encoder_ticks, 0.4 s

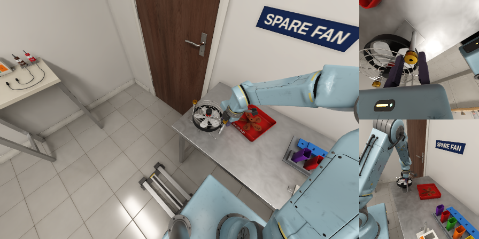R joints -11 30 39 115 -40 51 -96, 398 285 131, 0 0 -100, -53 -85 0, 32. Torso joints 484. Camera -7 232 660, 42 38 -83, 67 -74 0
1927,2387,2489,3359,1594,2630,951,32,484

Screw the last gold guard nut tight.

2004,2432,2585,3343,1503,2671,465,32,485
